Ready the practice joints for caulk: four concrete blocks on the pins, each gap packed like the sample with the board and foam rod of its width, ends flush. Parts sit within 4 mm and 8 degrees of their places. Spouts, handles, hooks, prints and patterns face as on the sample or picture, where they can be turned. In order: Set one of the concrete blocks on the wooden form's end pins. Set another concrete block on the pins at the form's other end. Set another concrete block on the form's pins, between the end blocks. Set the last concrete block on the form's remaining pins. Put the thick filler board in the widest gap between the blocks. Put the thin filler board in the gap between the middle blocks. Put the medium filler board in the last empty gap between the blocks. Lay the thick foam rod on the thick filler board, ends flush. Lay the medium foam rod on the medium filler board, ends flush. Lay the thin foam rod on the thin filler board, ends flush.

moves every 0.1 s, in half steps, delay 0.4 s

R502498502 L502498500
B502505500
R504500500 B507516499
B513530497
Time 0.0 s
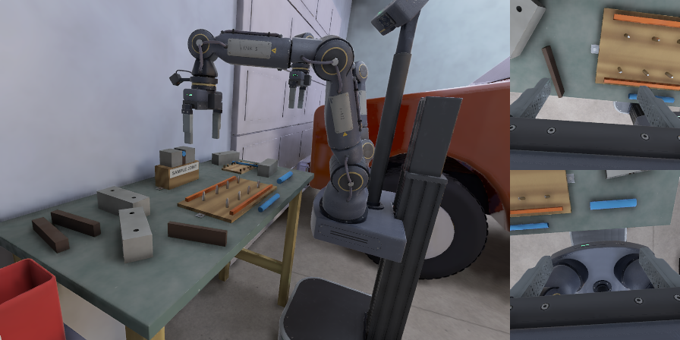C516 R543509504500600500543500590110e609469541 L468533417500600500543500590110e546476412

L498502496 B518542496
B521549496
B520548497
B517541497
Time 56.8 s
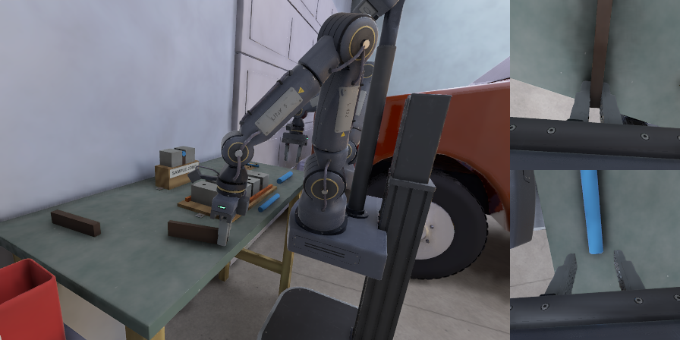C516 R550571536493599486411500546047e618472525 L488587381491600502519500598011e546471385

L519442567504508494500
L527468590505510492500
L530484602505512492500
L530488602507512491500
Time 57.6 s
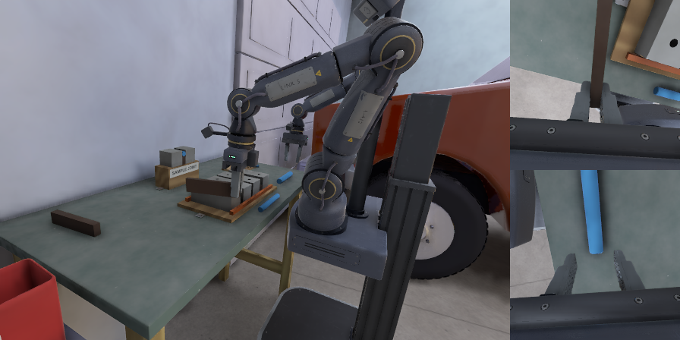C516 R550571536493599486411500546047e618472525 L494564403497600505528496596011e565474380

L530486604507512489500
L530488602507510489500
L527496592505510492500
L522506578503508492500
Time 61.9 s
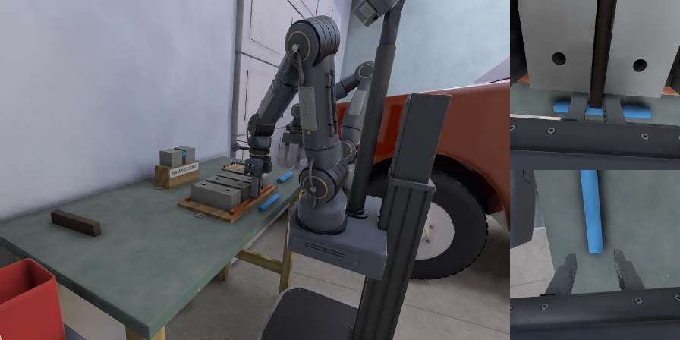C516 R550572536493599486411500546047e618472525 L508582448500600500545500589017e530472394

L479498492
L474498506
L477500510
L485500507
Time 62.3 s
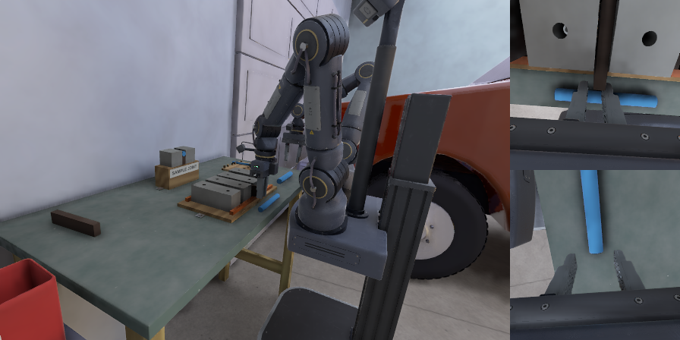C516 R550571536493599486411500546047e618472525 L512582445499600500545500589017e534472391

L492500503
L496498502
L496498502
hold
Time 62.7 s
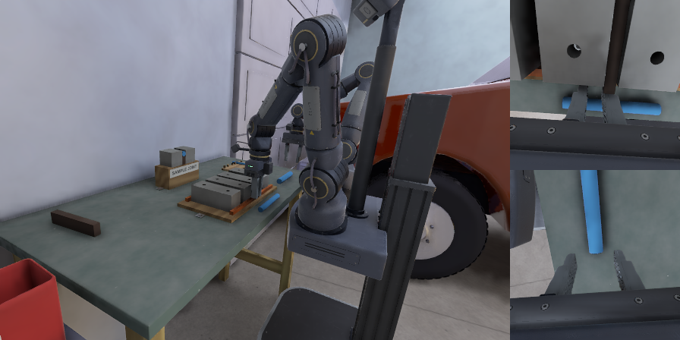C516 R550572536493599486411500546047e618472525 L508582445500600500545500589017e532472392

L498500500
L498500500
hold
hold
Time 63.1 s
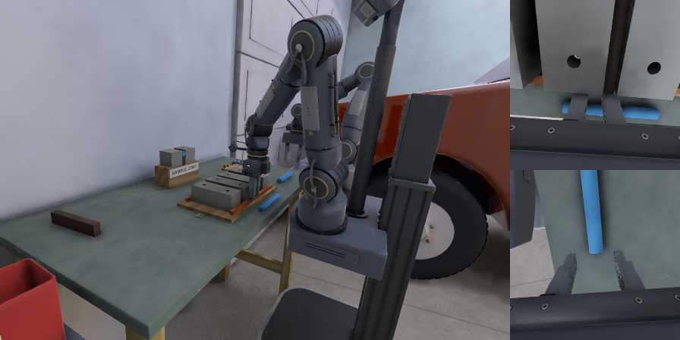C516 R550571536493599486411500546047e618472525 L506582446500600500545500589017e531472393

L502486498
L506468498
L510440495
L507420491500500500523
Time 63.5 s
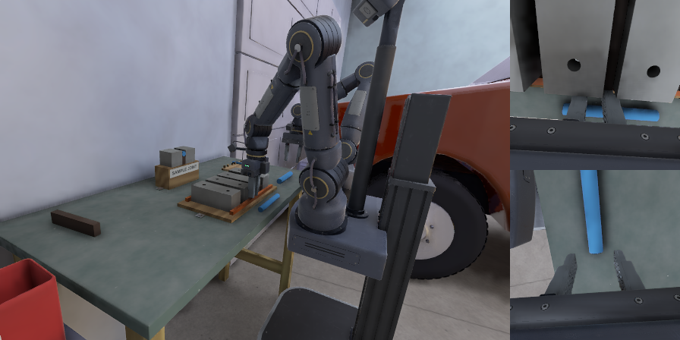C516 R550572536493599486411500546047e618472525 L506582446500600500545500589017e531472393

L484420477
L455434461
L428466448500498500500
L411492441500496502500
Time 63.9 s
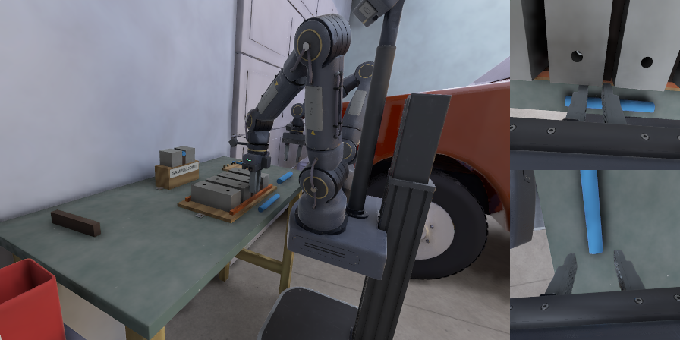C516 R550572536493599486411500546047e618472525 L506576446500600500545500589017e536472389

L405504439500496504500
L403506441500496504500
L405508439500496504500
L405508441
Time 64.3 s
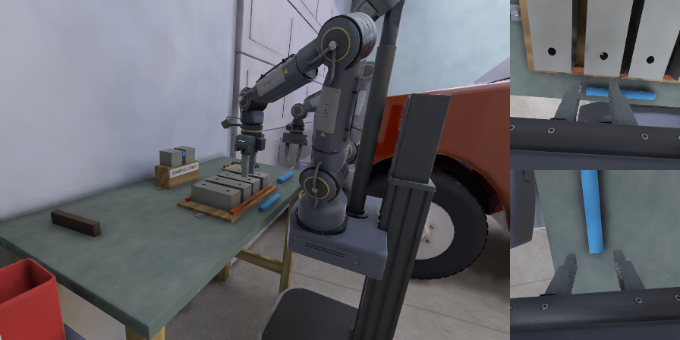C516 R550571536493599486411500546047e618472525 L498562438499600501545500590040e545472384

L403506439500498504500
L405506439500496504500
L407506441500496504500
L407506441500498504500
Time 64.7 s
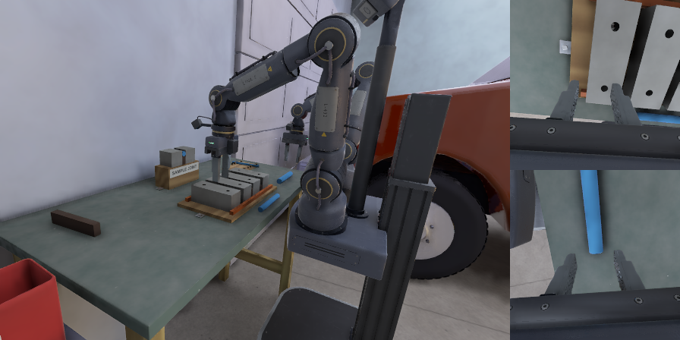C516 R550571536493599486411500546047e618472525 L477563426498600502542499591040e539472387

L405504439500498504500
L407504441500496504500
L407504441500496504500
L405506439500496504500
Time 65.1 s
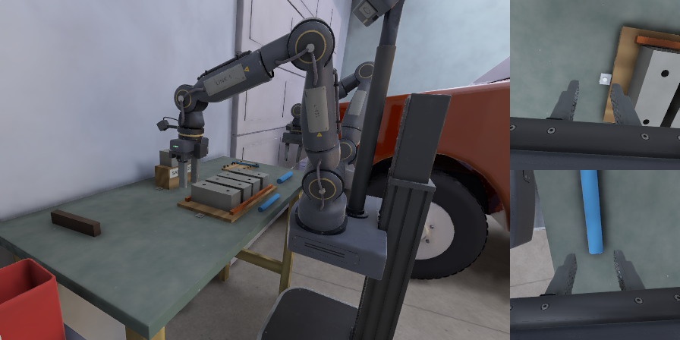C516 R550571536493599486411500546047e618472525 L456565413496600502540500592040e527474391

L405506439500496504500
L407506443500498504500
L416508447500498504500
L428516456500498504500
